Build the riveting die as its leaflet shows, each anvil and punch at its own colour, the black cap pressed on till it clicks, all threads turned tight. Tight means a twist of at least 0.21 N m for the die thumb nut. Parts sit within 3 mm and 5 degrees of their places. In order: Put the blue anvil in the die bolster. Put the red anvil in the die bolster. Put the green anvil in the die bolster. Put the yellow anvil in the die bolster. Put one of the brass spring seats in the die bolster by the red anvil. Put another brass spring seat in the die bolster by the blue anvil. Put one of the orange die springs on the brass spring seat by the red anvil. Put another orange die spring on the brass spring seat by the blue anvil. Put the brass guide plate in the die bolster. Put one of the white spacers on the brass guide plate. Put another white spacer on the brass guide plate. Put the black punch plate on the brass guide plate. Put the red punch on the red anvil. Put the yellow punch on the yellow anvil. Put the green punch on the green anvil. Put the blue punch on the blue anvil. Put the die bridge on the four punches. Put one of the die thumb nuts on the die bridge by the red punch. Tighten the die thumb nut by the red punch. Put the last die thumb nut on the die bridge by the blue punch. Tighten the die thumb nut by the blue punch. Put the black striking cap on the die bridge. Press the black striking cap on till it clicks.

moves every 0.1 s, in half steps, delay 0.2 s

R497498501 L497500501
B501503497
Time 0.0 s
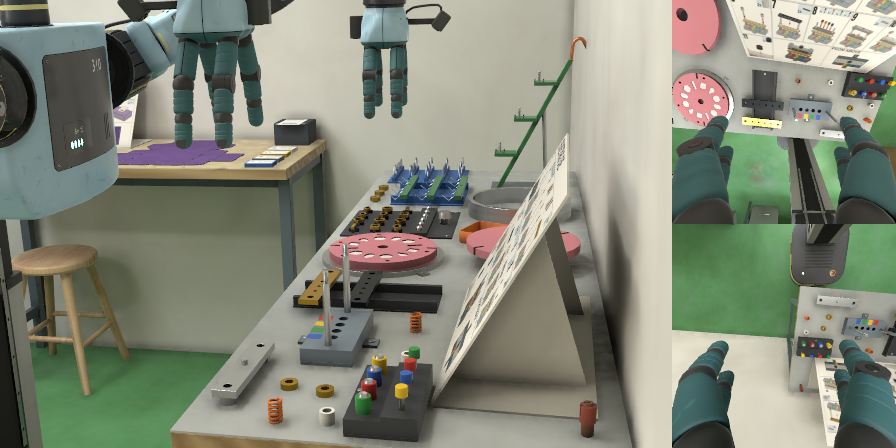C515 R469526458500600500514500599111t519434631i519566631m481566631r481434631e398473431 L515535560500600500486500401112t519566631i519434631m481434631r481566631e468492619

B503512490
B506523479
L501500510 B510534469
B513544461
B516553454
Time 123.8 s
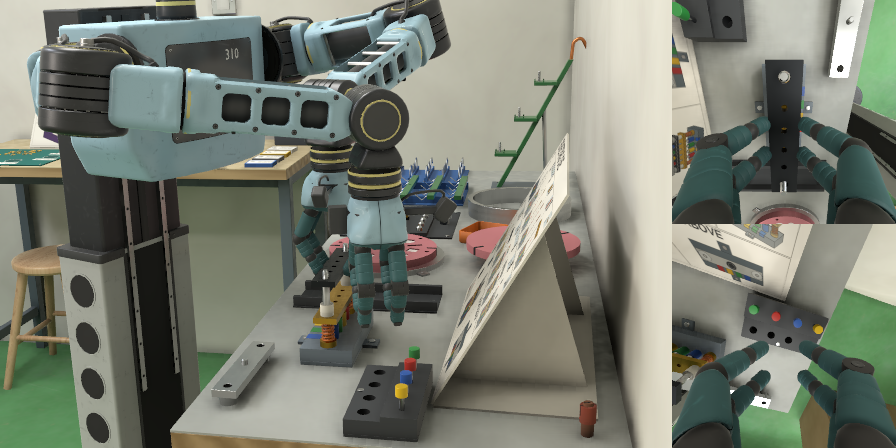C515 R507584485500600500508500400030t519477631i519523631m481523631r481477631e432518477 L495589538500600500403500522026t519521630i519479630m481479630r481521630e530511603

L499522504
L499510504
hold
hold
L499498504
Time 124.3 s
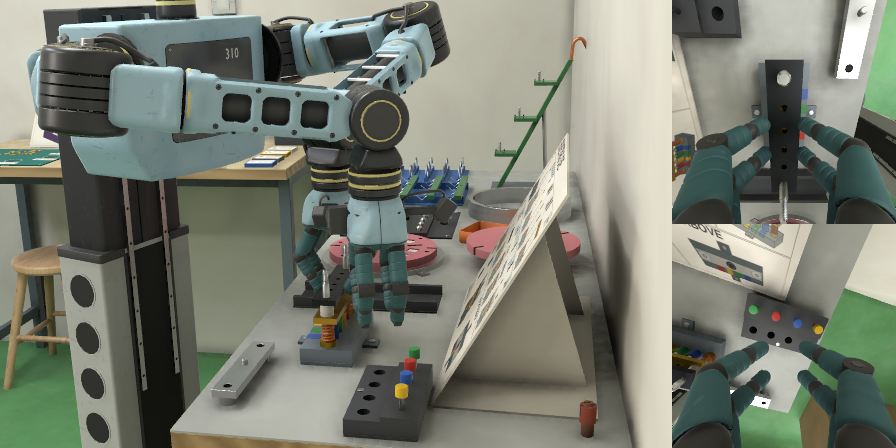C515 R507584485500600500508500400030t519477631i519523631m481523631r481477631e432518477 L495594538500600500403500523026t519521630i519479630m481479630r481521630e530514602

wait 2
R504496505500486500500t500501500i500498500m500498500r500503499 Lt500491497i500516494m500516494r500484494
R508498510500468500500t500504499i500493498m500493498r500508498 L499496504t499500500i500500501m500501500r500500499
R518506517498438499500t500501500i500498500m500498500r500503500 L499484504t500502500i500498500m500498500r500502500
R525518524498410499500t500504499i500493498m500493498r500507498e534502513 L501470510t500504500i500496500m500496500r500504500
R532530528498388499500t500500501i500500501m500500501r500500501e542512516 L505460532t500506500i500493499m500493499r500506500
R535538533500376500500t500504500i500494499m500494499r500506499e544516520 L510460560t500506501i500493500m500493500r500506501
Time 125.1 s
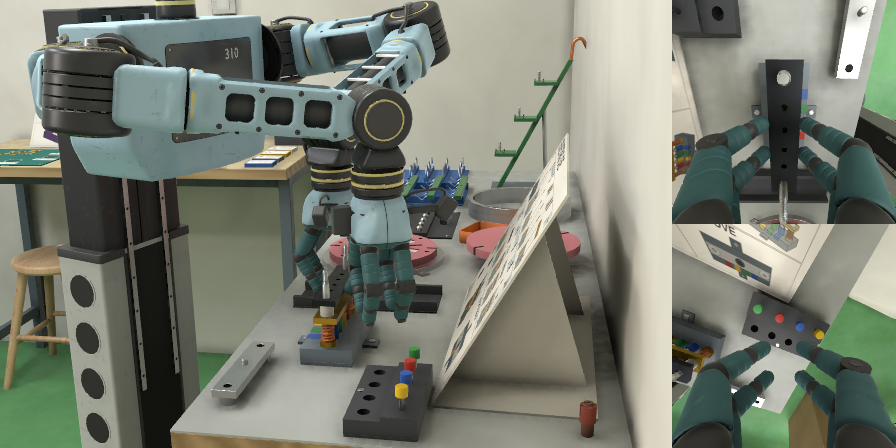C515 R509585486500600500529500404024t519479630i519520630m481519630r481481630e434519478 L495593538500600500403500523030t518523630i519477631m481477631r481524630e530513603

R534544532500376500500t500500501i500500501m500500501r500500501 L523460592
R532550531500384500500t500505498i500493498m500493498r500506498 L535464617
R525554524498408499500t500499500i500503501m500504501r500496501 L551466633t500501500
R518558519498434499500 L565470637r500501500e535478649
R509552511498462499500 L577472633e523486657
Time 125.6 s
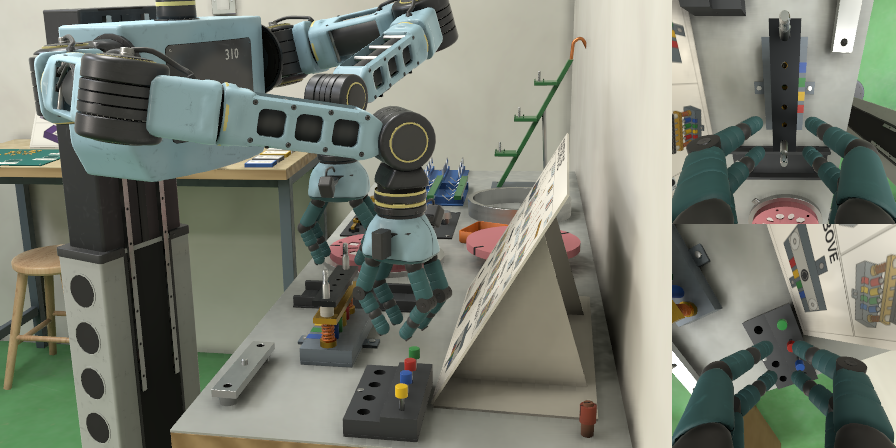C515 R516594492499600500590501456015t519483630i519515629m481514629r481486630e442523482 L499585553500600499403500523043t518529631i519470631m481470631r481529631e537507620

R503544507t500499501i500503501r500497501 L589476627e509494660
R499528502 L602482614
L611486601
L613496583
L609502563
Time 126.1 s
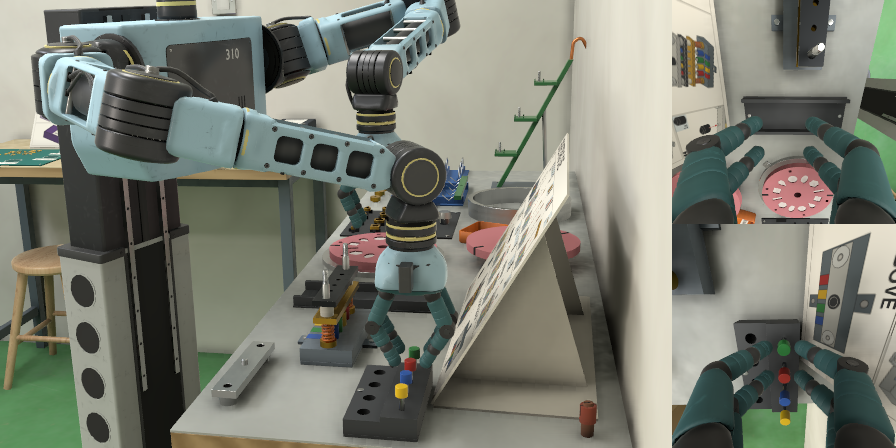C515 R518603494500600500597500477022t519481631i519519631m481519631r481481631e445527483 L517580578500600499403500523044t518530631i519470631m481470631r481530631e539506652

L595514544
L579522529
L554526517
L533526508
hold
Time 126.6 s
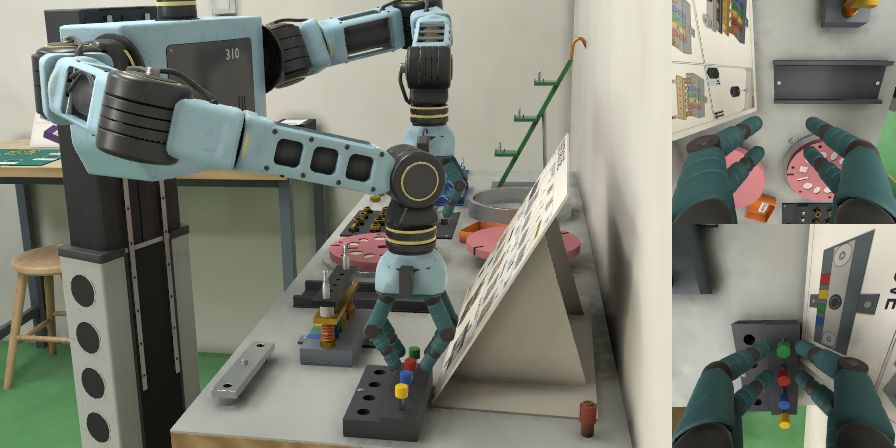C515 R518603494500600500597500477022t519481631i519519631m481519631r481481631e445527483 L536581589499600499403499523044t518530631i519470631m481470631r481530631e537511664

hold
L499502502
hold
hold
hold
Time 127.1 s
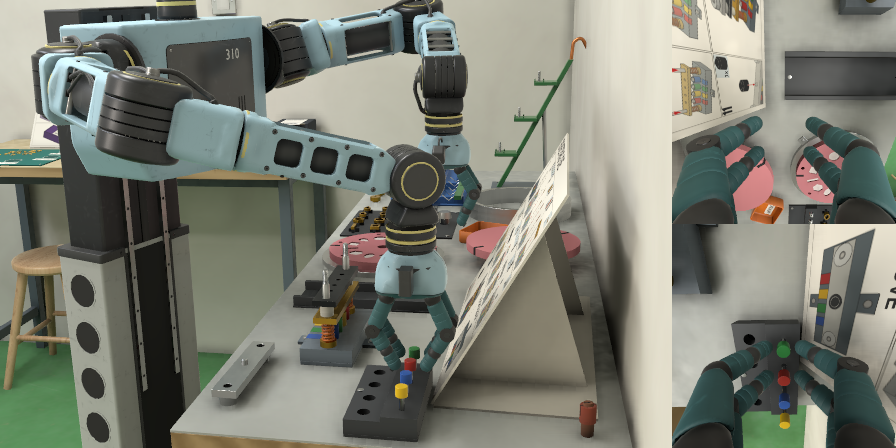C515 R518603494500600500597500477022t519481631i519519631m481519631r481481631e445527483 L539584590500600500403500523044t518530631i519470631m481470631r481530631e537512664

L498500499
hold
L497498498
L497498498
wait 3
Rm500497501r500503501
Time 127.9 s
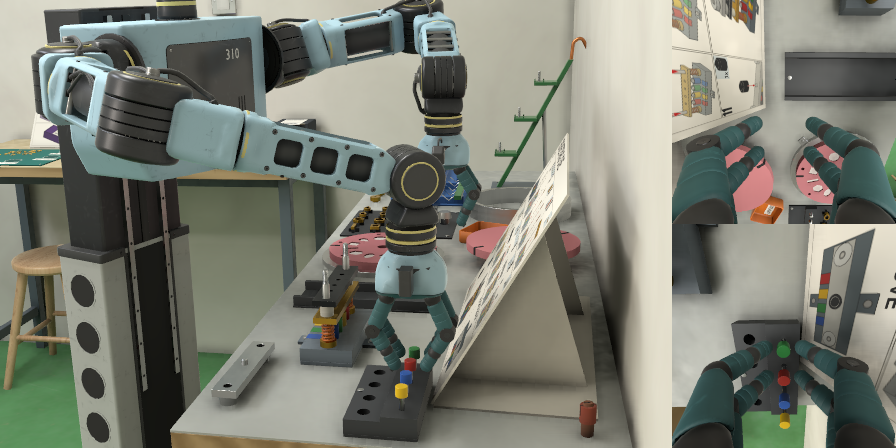C515 R518603494500600500597500477022t519481631i519519631m481519631r481481631e445527483 L539584589500600500403500523044t518530631i519470631m481470631r481530631e537512664

Rm500493498r500507498
hold
Rm500493498r500507498
Rm500494498r500506498
Rm500494498r500506498
hold
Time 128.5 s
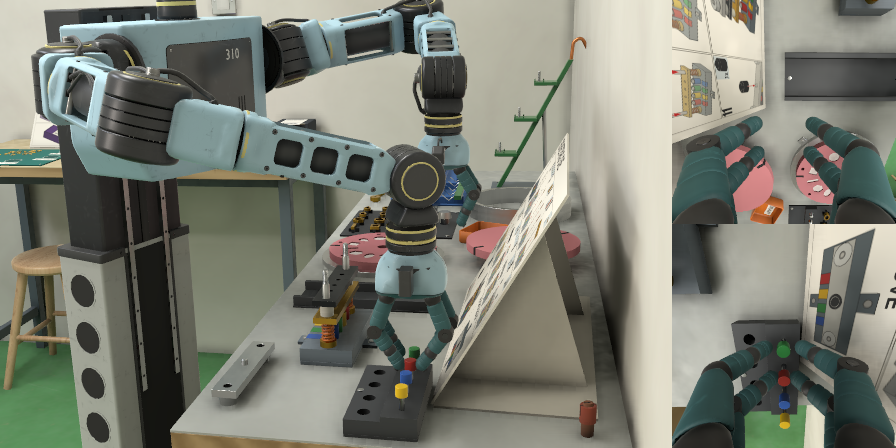C515 R518603494500600500597500477022t519481631i519519631m481513630r481487630e445527483 L539584589500600500403500523044t518530631i519470631m481470631r481530631e537512664

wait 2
R499488502r500506498
R499476502
R499464502
R498454503
R493446514
R486436532
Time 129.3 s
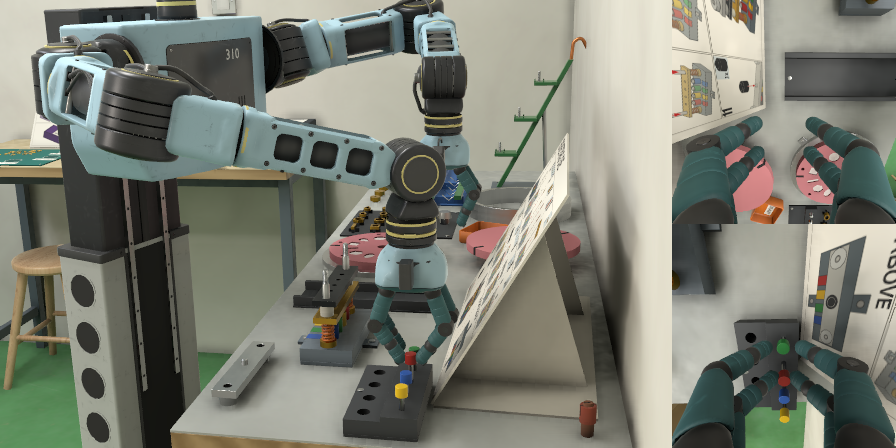C515 R518599494500600500597500477022t519481631i519519631m481513630r481487630e444525483 L539584589500600500403500523044t518530631i519470631m481470631r481530631e537512664

R477432564
R466430595
R458434621
R454438638
R450446647e520470513
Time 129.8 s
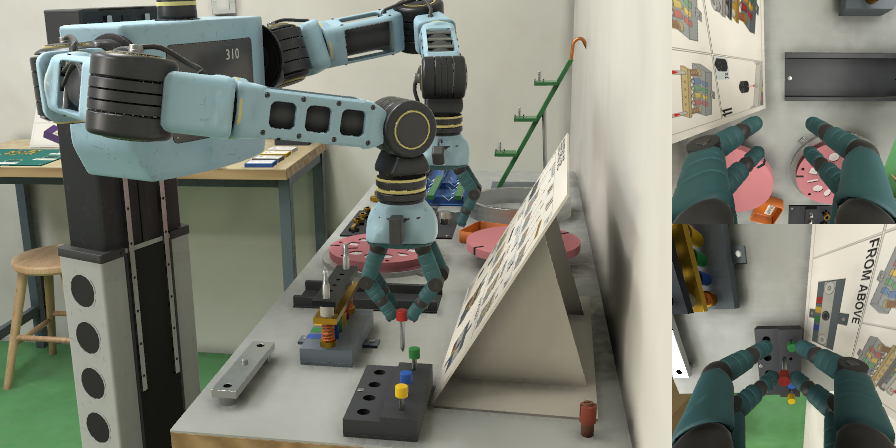C515 R514587504501600499597499477022t519481631i519519631m481513630r481487630e442519481 L539584589500600500403500523044t518530631i519470631m481470631r481530631e537512664

R448452650e528470519
R446462649e539470528
R448472646
R453486632
R460500610
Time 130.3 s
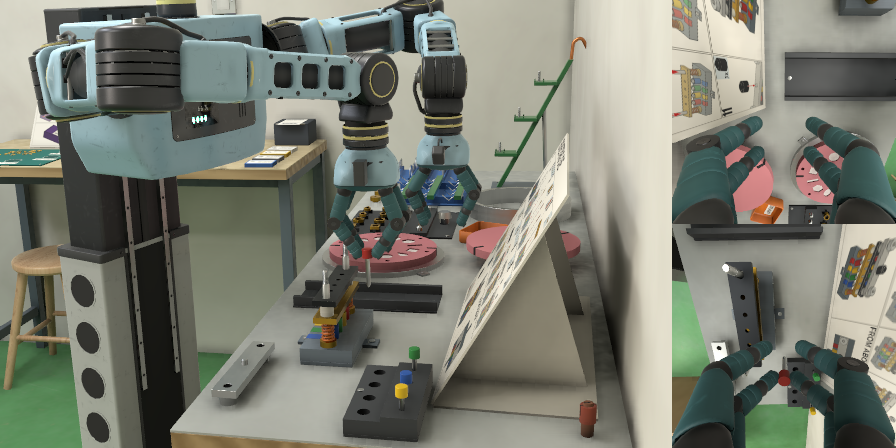C515 R505577533501600499597499477022t519481631i519519631m481513630r481487630e447512485 L539584589500600500403500523044t518530631i519470631m481470631r481530631e537511664

R471514577
R482522545
R489520519
R494514508503498499500
hold
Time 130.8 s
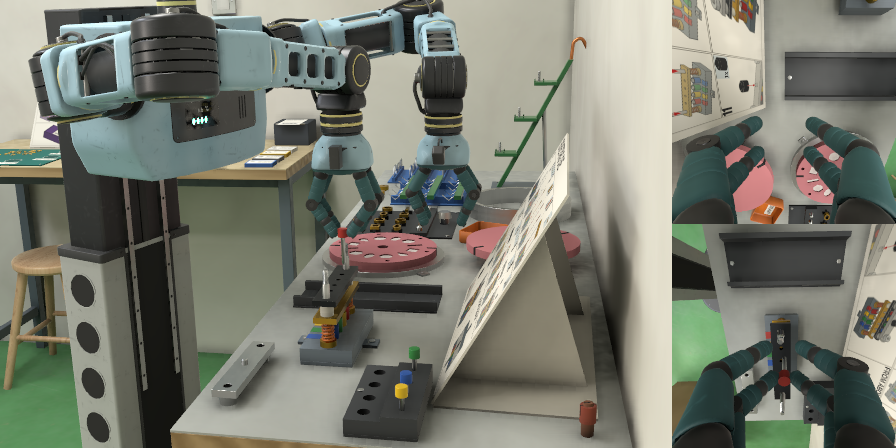C515 R499578551500600499597500477022t519481631i519519631m481513630r481487630e454513491 L539584589500600500403500523044t518530631i519470631m481470631r481530631e537511664

hold
hold
R497498501500500500500
hold
hold
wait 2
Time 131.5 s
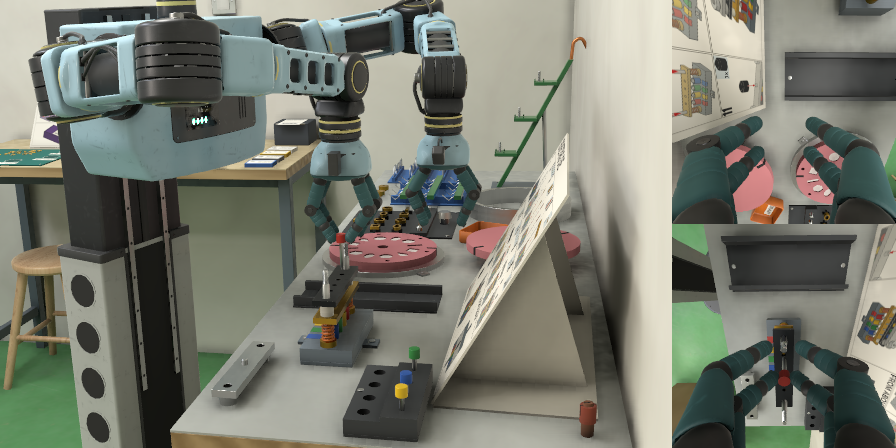C515 R498579552500600500597500478022t519481631i519519631m481513630r481487630e454513490 L539584589500600500403500523044t518530631i519470631m481470631r481530631e537512664

R497500498
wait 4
R496504499
R496508499
R496512499
R496514499
R496514499
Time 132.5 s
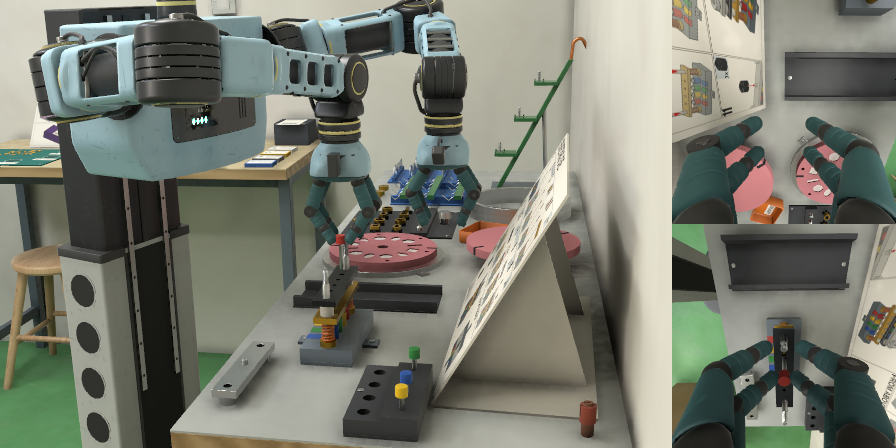C515 R498580551500600500597500478022t519481631i519519631m481513630r481487630e454514490 L539584589500600500403500523044t518530631i519470631m481470631r481530631e537512664

R497514501
R497510501
hold
hold
hold
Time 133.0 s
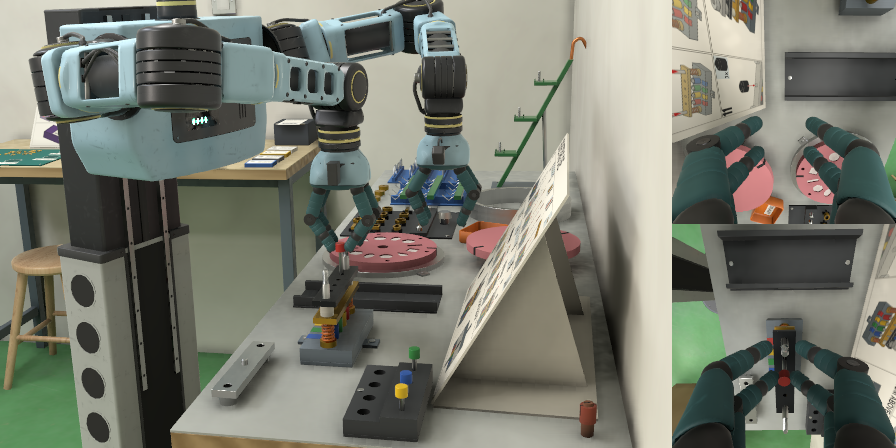C515 R498583551500600500597500478022t519481631i519519631m481513630r481487630e454515490 L539584589500600500403500523044t518530631i519470631m481470631r481530631e537511664

R498506499
R498514499
R498522499
R497524501
R497526501
R496526499
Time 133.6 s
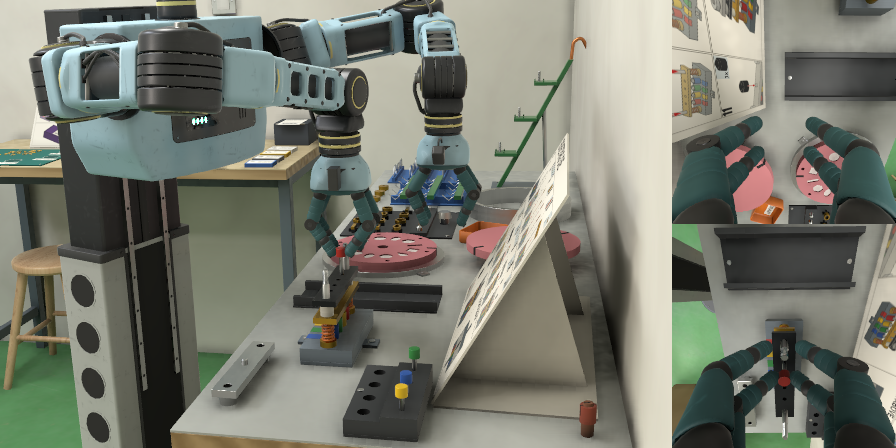C515 R498585551500600500597500478022t519481631i519519631m481513630r481487630e454516490 L539584589500600500403500523044t518530631i519470631m481470631r481530631e537512664

R496522499
R498518499
hold
hold
hold
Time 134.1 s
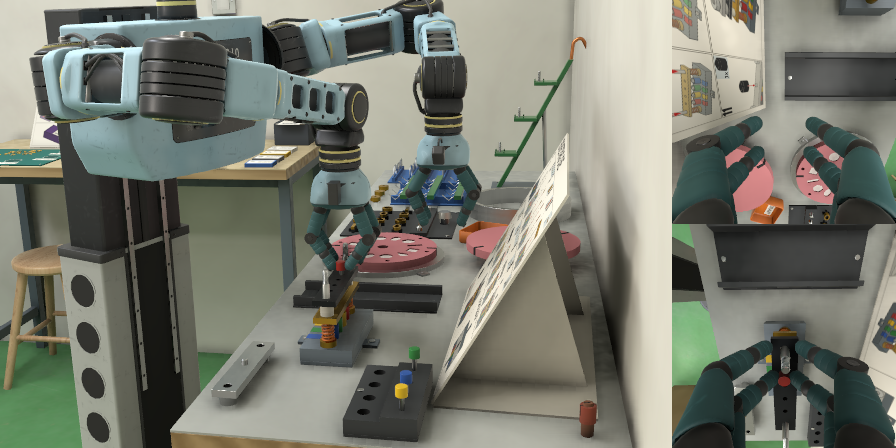C515 R498590551500600500597500478022t519481631i519519631m481513630r481487630e455519491 L539584589500600500403500523044t518530631i519470631m481470631r481530631e537511664

hold
Rm500496499r500504499
R497496501m500499500r500501500
R497482501t500499500i500501500m500501500r500499500
R497468501500504500500i500499500
R498452506500522500500i500499500
R499444509500544500500
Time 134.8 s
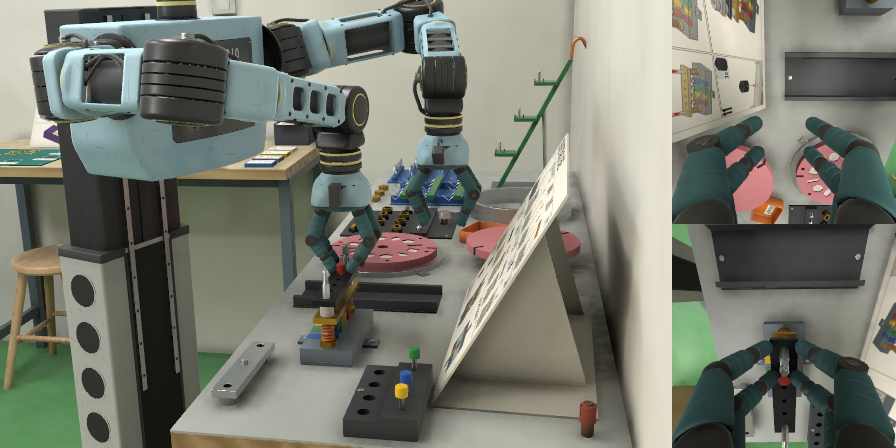C515 R498589551500600500597500478023t519480631i519520631m481514630r481486630e455518491 L539584589500600500403500523044t518530631i519470631m481470631r481530631e537512664

R499442502500566500500
R501444484500584500500t500501500i500501500m500501500r500499500e487470494
R502452458500598500500m500503501r500496500e472470481
R502462436500608500500m500504501
R502472417500612500500r500496501
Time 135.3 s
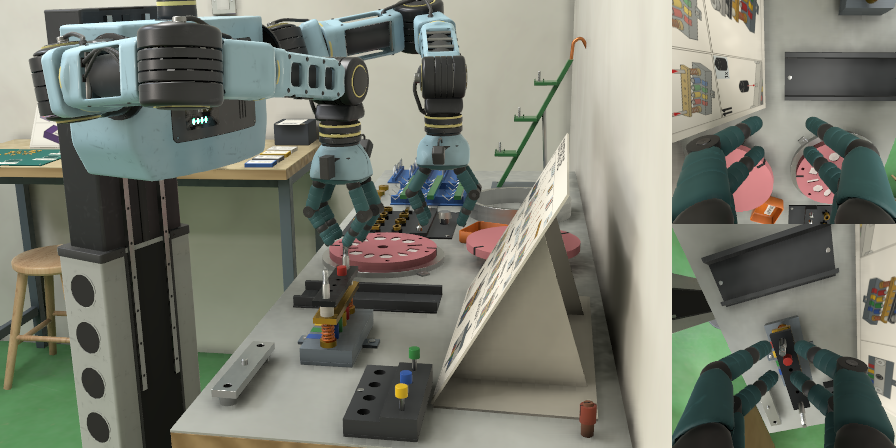C515 R499579551500600500582500443022t519480631i519519631m481515630r481485630e453512490 L539584589500600500403500523044t518530631i519470631m481470631r481530631e537512664

R501482405500616500500m500503501
R500490396500616500500
R500498392500616500500
R500504392500616500500e444498472
R501510390499616502500
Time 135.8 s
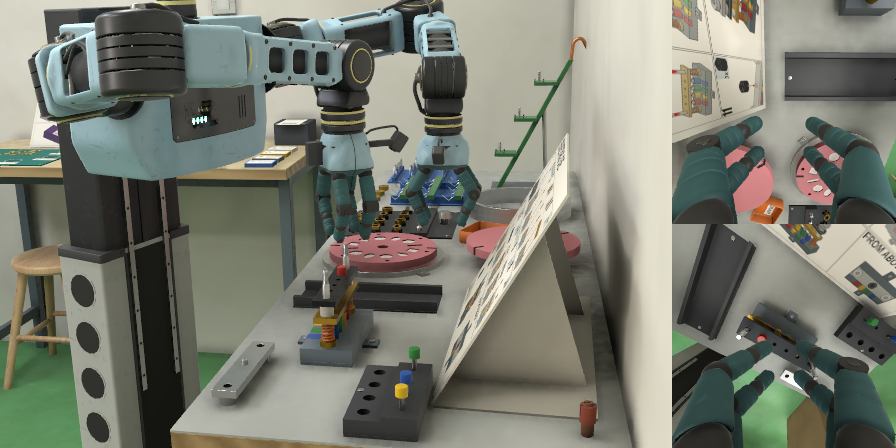C515 R500574533500600501517501401022t519481631i519520631m481519631r481481631e441511482 L539584589500600500403500523044t518530631i519470631m481470631r481530631e537511664

R500514392497616501500
R502520393497616501500
R503524394498616499500
R505530395498616499500
R506534398500616500500
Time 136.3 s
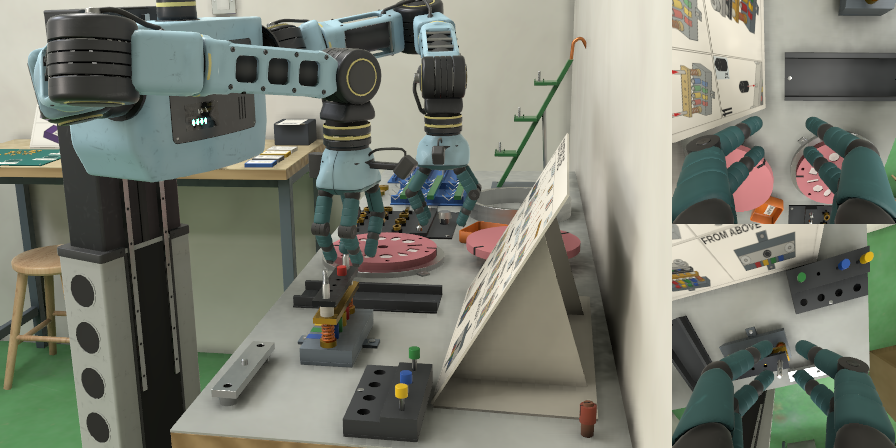C515 R500577511500600500440500420022t519481631i519520631m481519631r481481631e432512478 L539584589500600500403500523044t518530631i519470631m481470631r481530631e537512664

R507538399500616500500e487514494
R511544401498616499500
R515548402497616501500
R521552404497614501500
R525556406498610499500
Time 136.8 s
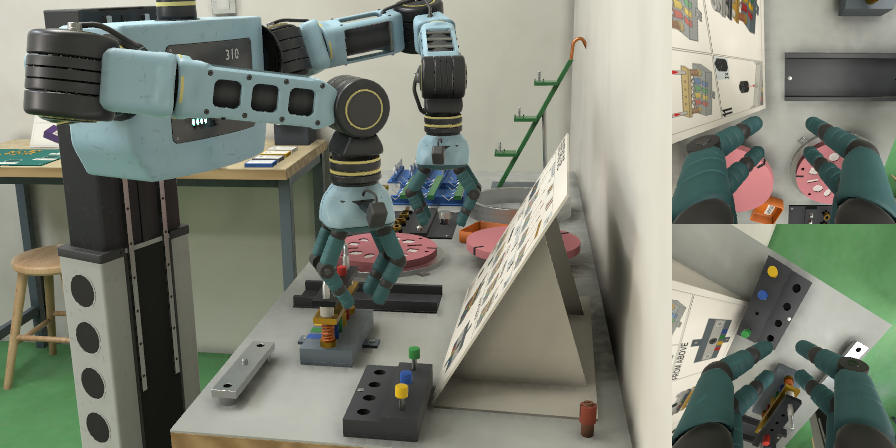C515 R503584491500600501401500489022t519481631i519520631m481519631r481481631e429515476 L539584589500600500403500523044t518530631i519470631m481470631r481530631e537511664

R527554410498600499500
R524552417498588499500
R519548436498564499500
R513546456497544498500
R508542477
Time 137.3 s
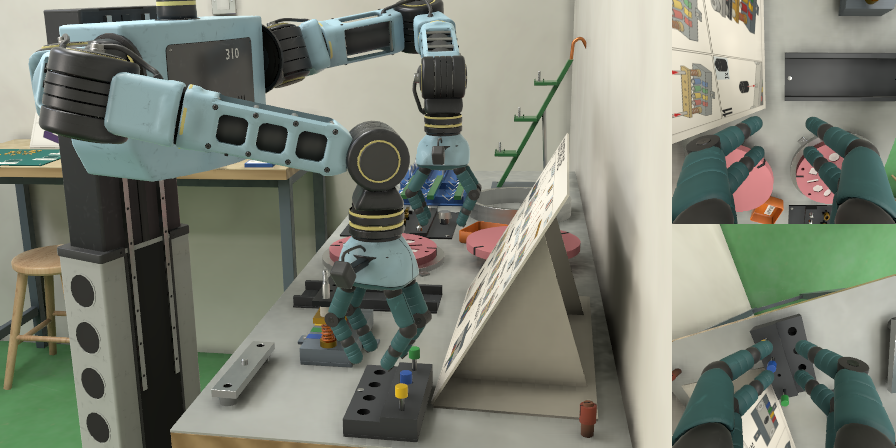C515 R508595472499600501418499557022t519481631i519520631m481519631r481481631e434521478 L539584589500600500403500523044t518530631i519470631m481470631r481530631e537511664

R504536491498510499500
R501522498
hold
hold
hold
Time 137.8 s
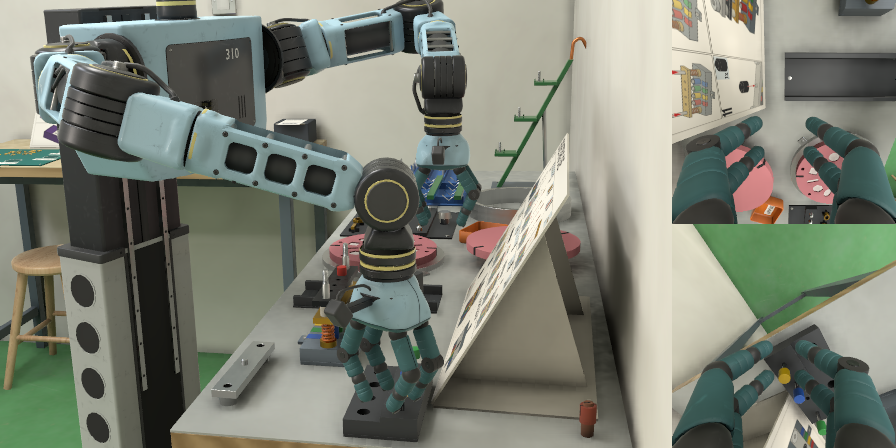C515 R509603468500600500427499568022t519481631i519520631m481519631r481481631e437525479 L539584589500600500403500523044t518530631i519470631m481470631r481530631e537511664

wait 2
Rm500497501r500503501
Rm500493498r500507498
hold
Rm500493498r500507498
Rm500494498r500506498
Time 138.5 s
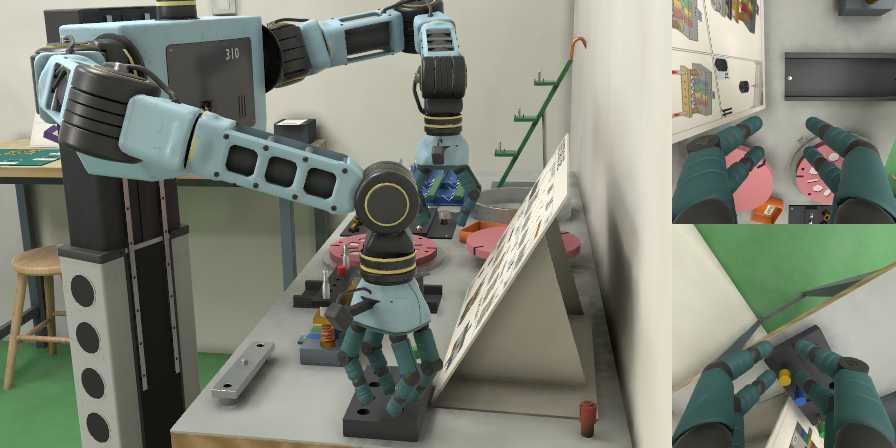C515 R509603468500600500427500568022t519481631i519520631m481515630r481486630e437525479 L539584589500600500403500523044t518530631i519470631m481470631r481530631e537511664

Rm500494498r500506498
hold
hold
Rm500494498r500506498
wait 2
R497488501
R497476501
R497466501
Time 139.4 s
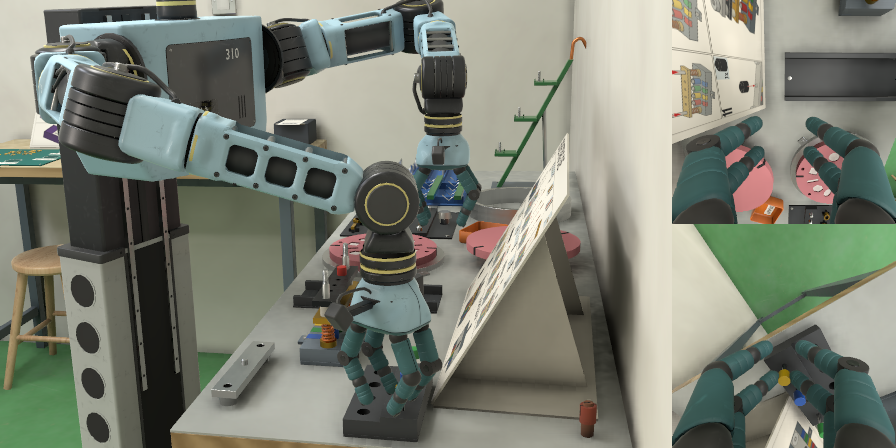C515 R509603468500600500427500568022t519481631i519520631m481513630r481487630e437525479 L539584589500600500403500523044t518530631i519470631m481470631r481530631e537511664

R498458503
R496446509500498500500
R494434520500496500500e492462497
R487428552500490500500e484460494
R480426583500482500500
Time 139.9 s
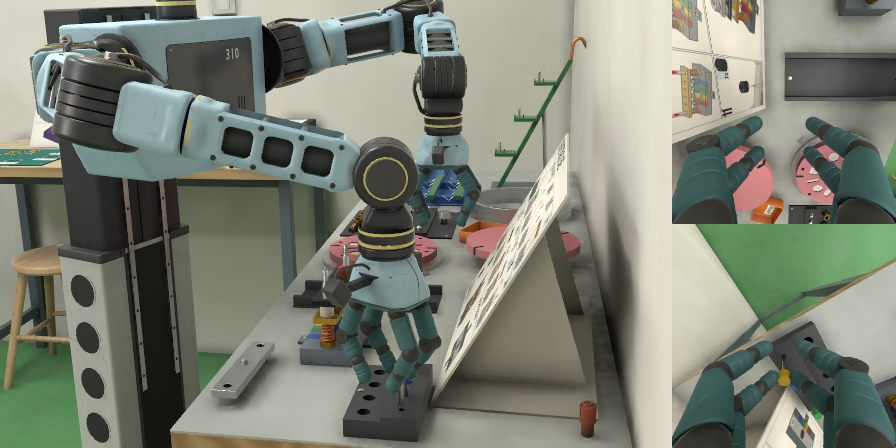C515 R509594469500600500426500567022t519481631i519520631m481513630r481487630e435520478 L539584589500600500403500523044t518530631i519470631m481470631r481530631e537511664

R474434615500476500500
R470444634500470500500
R468456645502468501500
R467464651502466501500
R465472653501466503500
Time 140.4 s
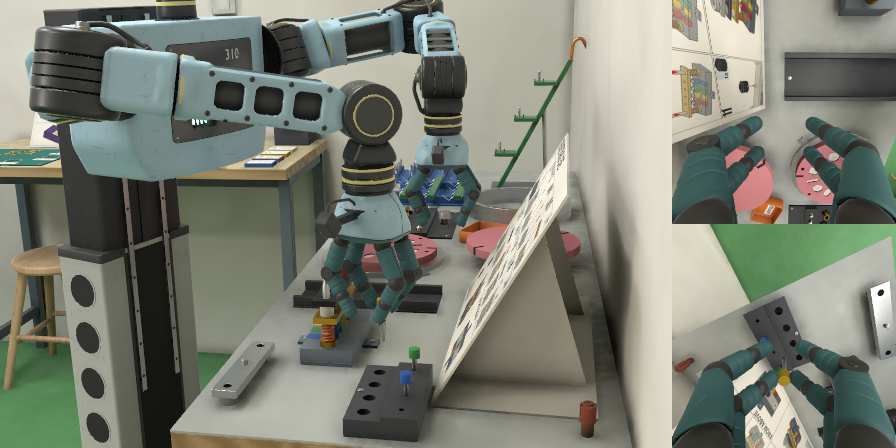C515 R505581490501600499416501555022t519481631i519520631m481513630r481487630e430513477 L539584589500600500403500523044t518530631i519470631m481470631r481530631e537512664

R466478655502466501500
R465484653503466502500e538478518
R466490648503468502500e548482522
R470496631502472501500
R473502612502476501500
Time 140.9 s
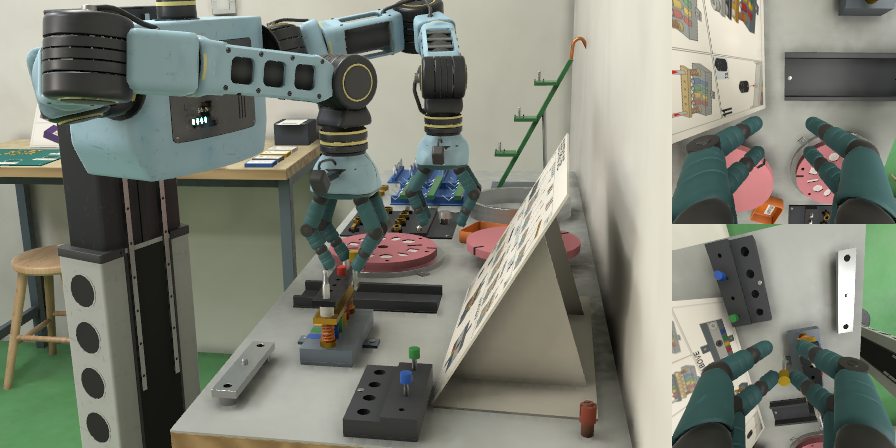C515 R498577520501600499406501534022t519481631i519520631m481513630r481487630e435509479 L539584589500600500403500523044t518530631i519470631m481470631r481530631e537511664

R481510579502482501500
R487514549
R492514526502494501500
hold
hold
